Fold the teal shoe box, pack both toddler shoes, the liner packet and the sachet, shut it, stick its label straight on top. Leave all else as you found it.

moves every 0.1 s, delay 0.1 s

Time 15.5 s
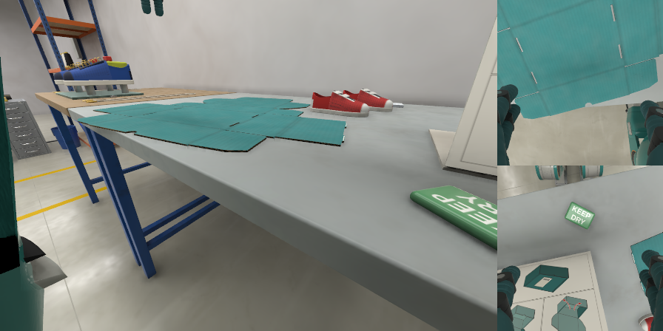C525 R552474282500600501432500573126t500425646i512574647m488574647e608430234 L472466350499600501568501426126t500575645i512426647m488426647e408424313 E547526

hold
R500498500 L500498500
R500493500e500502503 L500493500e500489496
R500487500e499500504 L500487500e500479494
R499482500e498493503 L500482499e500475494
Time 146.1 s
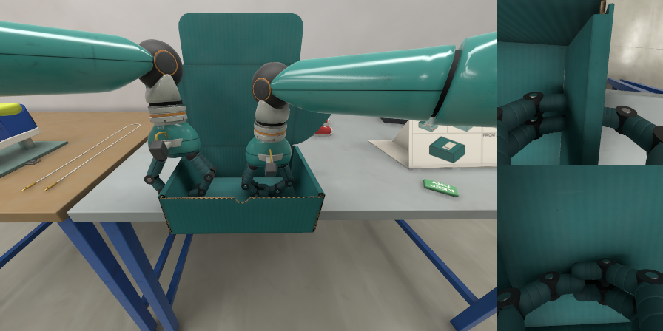C531 R515566334499600502400499498000t500495624i512501625m488501626e569498283 L474559323505598480400504497022t500519628i512481629m488480629e419493280 E500532

L495503505494501504500t500490495
L495503505495501504500t500490494i500510496m500511497
L495502504497500503500t500489493
L495501504i500510495
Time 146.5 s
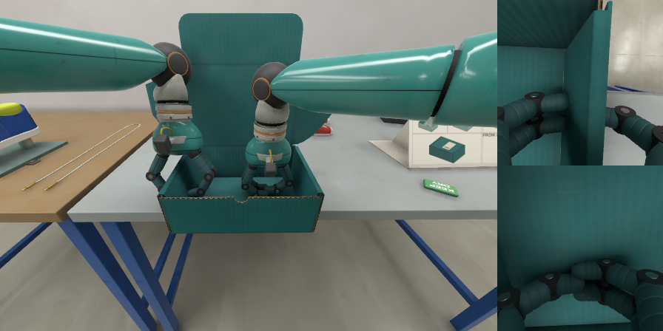C531 R514566334499600502400499499000t500495624i512501625m488501626e569498283 L473559323500596474400500500020t500519629i512482630m488480629e425492282 E500532

L495501504t500489493i500511494m500511497
L495500504
L495499503t500488492i500512493m500513496
L495498503
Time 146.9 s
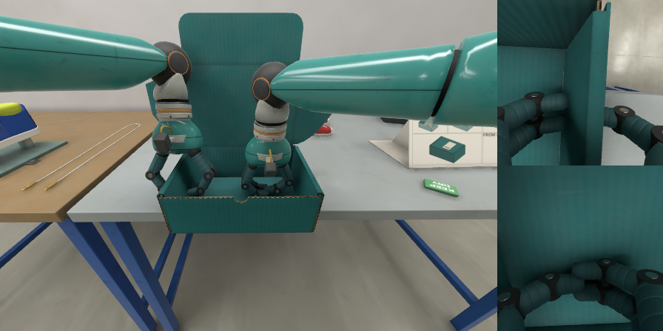C531 R514566334499600502400499499000t500495624i512501625m488500626e569498283 L473558323500596473400500500020t500518629i512482631m488480630e425492282 E500532

L495497503t500488491i500513493
L495497503m500514494
L495497503t500489492
L496497503t500488493i500515493m500516493
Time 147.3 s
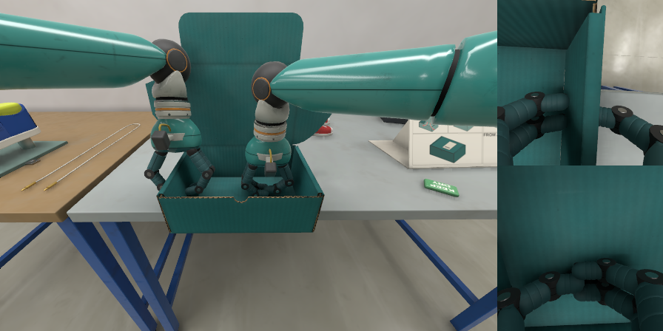C531 R514566334499600502400499499000t500495624i512501625m488500626e569498283 L473557323500596473400499500017t500515628i512483630m488481631e425491282 E500532

L496496502t500488493
L497496502i500514493m500515493
Lt500488492i500514493
Lt500488492m500513494
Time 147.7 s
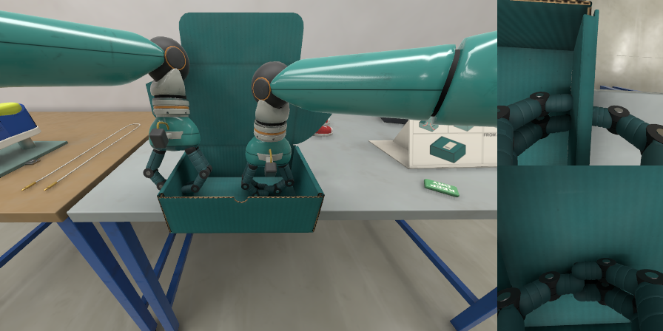C531 R515566334499600502400499499000t500495624i512501625m488500626e569498283 L472557323499596473400499499007t500512627i512488629m488487630e424491282 E500532

Lt500489493i500511495m500509496
Lt500488493m500510496
L500500502t500489493i500511495m500509496
L500504502t500491494i500509496m500508497
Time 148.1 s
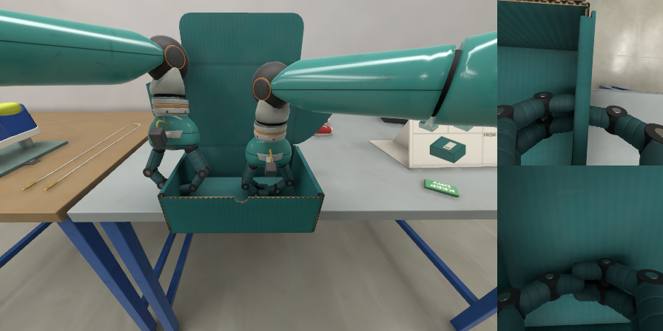C531 R515566334499600502400499499000t500495624i512501625m488500626e569498283 L472556323499596473400499499004t500511628i512489630m488489630e424490282 E500532

L500509502t500493495i500508496m500507497
R505519499 L500513502t500494496i500507497m500506498
L500516502m500505498
L499519502t500495498i500506498m500504499
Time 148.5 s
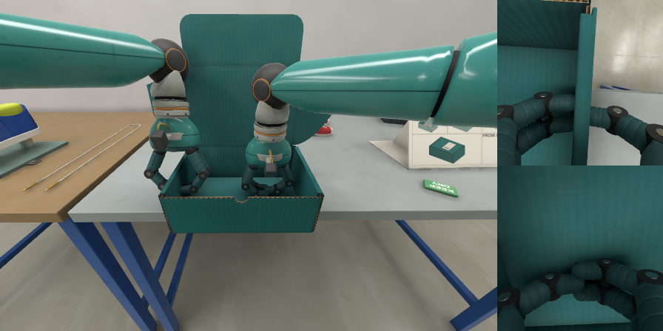C531 R515566334499600502400499499000t500495624i512501625m488500626e569498283 L472558324499596473400499499005t500511627i512490629m488489630e425491282 E500532

R505520499 L499518501i500505498
R505519499
Lm500503499
R505518499 Lt500496499i500505499
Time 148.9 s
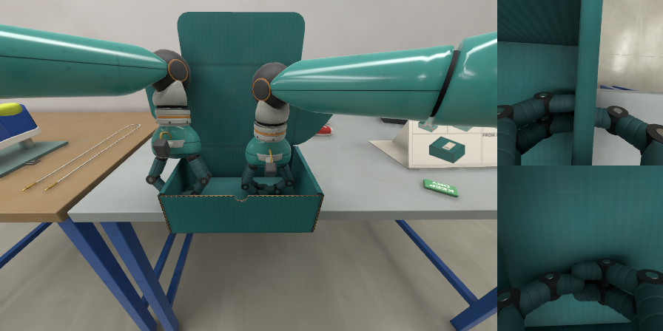C531 R514566334499600502400499499000t500495624i512501625m488500625e569498283 L472561324499596473400499499005t500511627i512490629m488489630e426493282 E500532

hold
R505511499t500505500i500496501m500496501 L499507501501500500500t500494498i500506498m500505499
R505491499t500506499m500495500 L499505500505500500500t500491497i500508497m500507498
R504469499i500495500 L499502500510500501500t500491496m500507497
R500450501t500507496 L499501499512500501500
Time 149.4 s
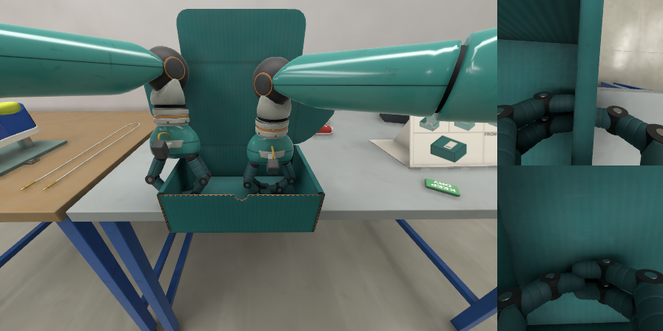C531 R516562333500600500400500499000t500495627i512501628m488501628e570497283 L472560323499598478400499499005t500511627i512490629m488489630e423492281 E500532

R500447499i500494497 L500500497512500500500m500508496
R502451498 L500499497512500500500
R506454497t500506497i500496498m500496498 L500499500510500500500
R515458493501500500500t500497504i500507506m500507506 L499501508505500500500
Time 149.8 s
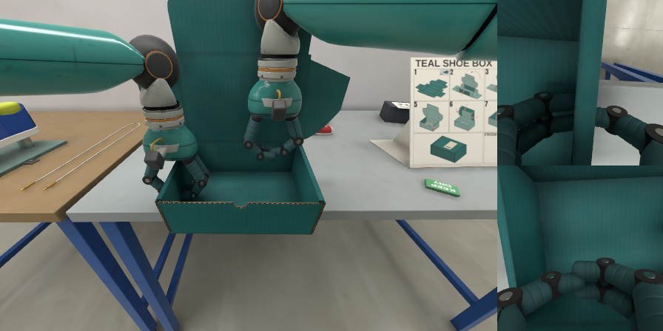C531 R516538333500600502400500499000t500496627i512501628m488501628e575488286 L472559324499600497400499499005t500511628i512490630m488489631e415493277 E500532

R523460490502500500500t500478512i500527512m500528512 L499502516
R528462488502500500500t500467513i500532511m500532511e533479497 L500503524e515494508
R529463487502500500500t500468510i500533509m500533509e535471496 L499503530
R529463486502500500500i500521504m500521504e535465493 L497503533
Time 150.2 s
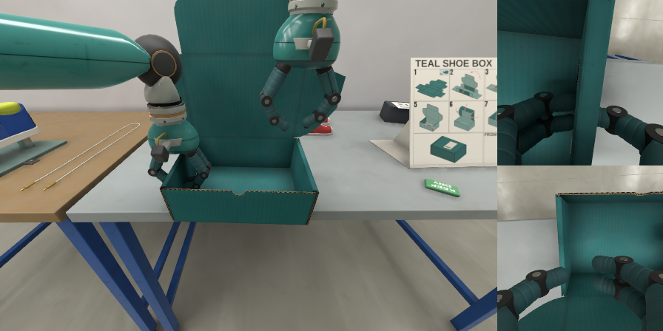C531 R527519329500600506400500499035t500473639i512525640m488525640e586479286 L471559332498600500400498499005t500511628i512490629m488489631e417491279 E500532

R529463486502501500500e533467490 L498503532
R530462487502501500500e531465488 L498502530501500500500m500509494
R530463487502500500500e529468486 L498503524501501500500t500494497i500505498m500506496
R529462487502500500500t500499500e527470483 L499502517t500499499i500501499m500502499
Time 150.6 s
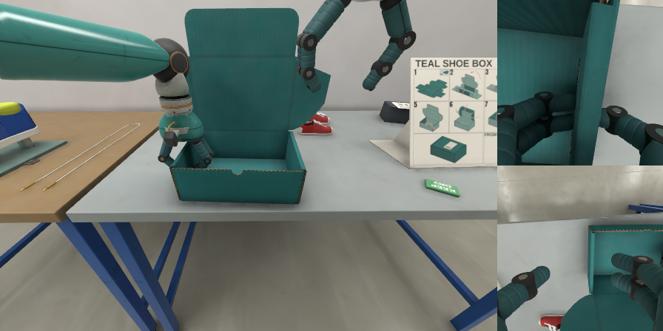C531 R540502322500599511400500499064t500459642i512540643m488541643e602464281 L470559346498600499400498500005t500511628i512490629m488489631e429488283 E500532

R529462487502500500500e526468480 L500501510t500501500i500499500m500499500
R529462487503500500500e524471479 Lt500503500i500497500m500497500
R529462487503500500500t500499500e522475478 Lt500503500i500496501m500496500
R529461487502500500500e520472475 Lt500505500i500494500m500494499
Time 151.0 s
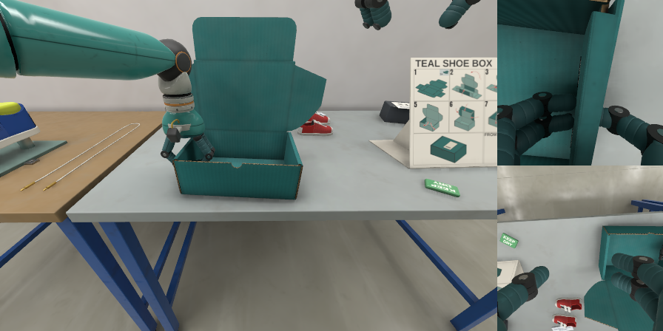C531 R553484317500599517400500499065t500458642i512541643m488541643e614450273 L470559350498600500400498501009t500514629i512488630m488487632e435487285 E500532

R529461487502500500500e518475475 L500495500t500509500i500492500m500492499
R529461487503501500500e516481476 L500476501t500507500i500493500
R526467489502501500500e513483478 L498461503t500505501i500495501
R514481494e507486485 L493461506m500499500
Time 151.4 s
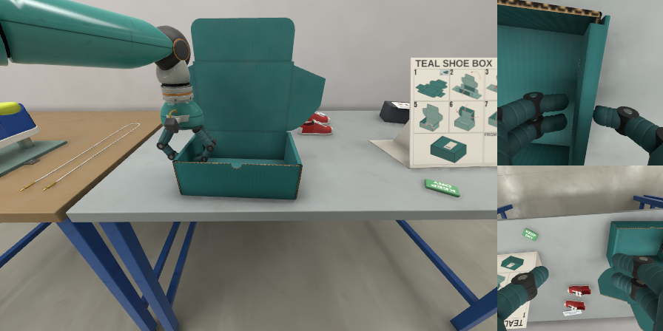C531 R566466311500598522400500500066t500458642i512541643m488541643e623440261 L470552350498600500400498500025t500521628i512480630m488479631e433485285 E500532

R504497499e501494496 L489476505
R500502502500500499500e500499500 L490494505
L494508502
R500500500500500500500 L498512500
